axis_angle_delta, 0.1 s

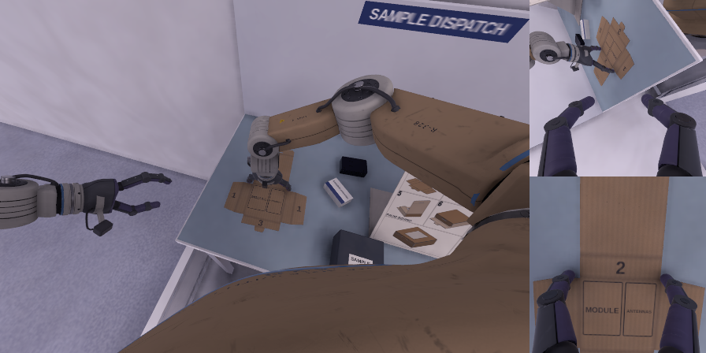R 431 -150 14, 24 -14 -96, -51 -86 0, 126, tips 0 -72 146, 0 73 146. L 393 156 191, 20 -74 -64, -17 62 -77, 70, tips 0 44 147, 0 -43 147. Base. Head -18 57. Camera 83 -20 644, 51 -17 -84, -31 -95 0

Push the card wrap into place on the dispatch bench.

right position: -1.2 2.4 -0.1; rotation: -0.02 0.00 1.00 3.6; gripper: 12.5; thumb: 0.0 0.0 0.0; index: 0.0 -0.1 0.0
left position: 0.0 0.0 0.0; gripper: 7.0; thumb: 0.0 0.0 0.0; index: 0.0 0.0 0.0
base: 0.0 0.0 0.0
head: 0.1 0.0
